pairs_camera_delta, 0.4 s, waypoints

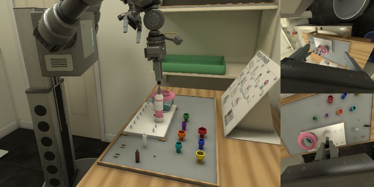R 72 -64 823, 10 94 32, -30 34 -89, 15. L -45 -315 1172, -6 96 -28, 54 26 80, 110. Base. Camera 440, -2 -94 -35

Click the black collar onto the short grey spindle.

R: position x=+1 y=+10 z=+4 rotation rx=-0.1 ry=+0.0 rz=+0.1 grip=-7 | L: position x=+0 y=+0 z=+1 | base forward=+0 left=+0 turn_left=+0.0
